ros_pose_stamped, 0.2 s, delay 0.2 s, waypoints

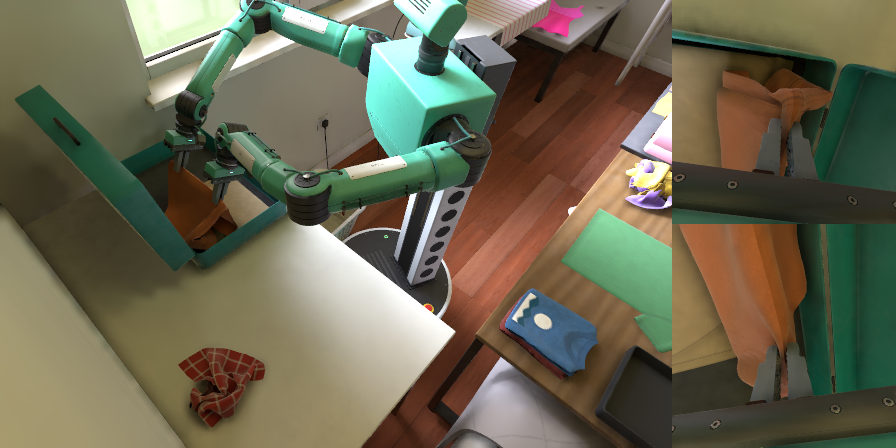R 741 -240 948, 40 19 -90, 81 38 44, 7. L 655 -69 947, 40 18 -90, 82 38 44, 7. Base. Camera 690 846 1896, -27 -58 -77, -93 37 5
right_pose: {position: {x: 0.7406, y: -0.2404, z: 0.9482}, orientation: {x: 0.520, y: 0.823, z: 0.193, w: 0.119}}
right_gripper: {position: 0.0075}
left_pose: {position: {x: 0.6554, y: -0.0692, z: 0.9468}, orientation: {x: 0.523, y: 0.822, z: 0.188, w: 0.121}}
left_gripper: {position: 0.0075}
base: {forward: 0.0000, left: 0.0000, turn_left: 0.000}

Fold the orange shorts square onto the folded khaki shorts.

right_pose: {position: {x: 0.7226, y: -0.2486, z: 0.9519}, orientation: {x: 0.529, y: 0.830, z: 0.149, w: 0.094}}
right_gripper: {position: 0.0055}
left_pose: {position: {x: 0.6369, y: -0.0765, z: 0.9505}, orientation: {x: 0.529, y: 0.831, z: 0.146, w: 0.094}}
left_gripper: {position: 0.0053}
